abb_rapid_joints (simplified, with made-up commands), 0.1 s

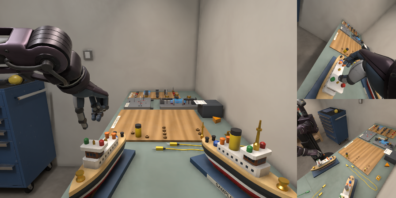R joints 74 125 -78 86 135 -70 -64, 201 -569 192, 4 4 -100, 94 32 5, 33, tips 13 17 105, 20 62 105, 6 62 105, -8 33 56, -18 33 50. Torso joints 652. Base. Camera -40 -937 357, 77 58 -26, 60 -80 -1
MoveAbsJ [73.5,125.4,-77.7,85.6,135.5,-70.4,-64.0], v10, fine, tool0;
g_MoveTo 32.5;
Set_thumb [12.6,16.8,104.7];
Set_index [19.9,61.8,105.4];
Set_middle [5.6,62.1,105.3];
Set_ring [-8.1,33.4,55.7];
Set_little [-18.3,33.2,50.1];
Set_torso [651.7];
Set_base [0.0,0.0,0.0];

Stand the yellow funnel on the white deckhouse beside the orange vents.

MoveAbsJ [69.6,121.2,-76.4,90.0,133.2,-61.4,-56.5], v300, fine, tool0;
g_MoveTo 35.4;
Set_thumb [12.7,15.2,104.7];
Set_index [19.8,63.1,105.4];
Set_middle [5.6,63.4,105.2];
Set_little [-18.1,33.0,49.4];
